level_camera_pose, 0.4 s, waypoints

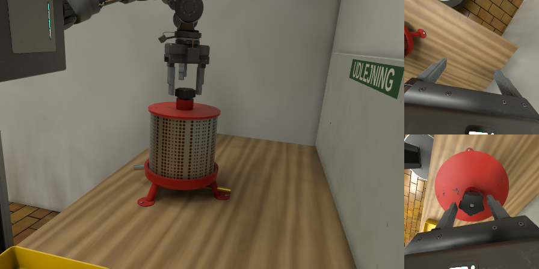R -37 129 853, 0 100 0, 91 0 42, 69. L -68 130 1256, 0 100 0, 3 0 100, 110. Base. Camera 426, 2 28 96, 100 -7 0
R491532463500600500591500542069 L483533564500600500503500600110 B500500500

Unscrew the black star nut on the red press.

R491532463500600500588500453069
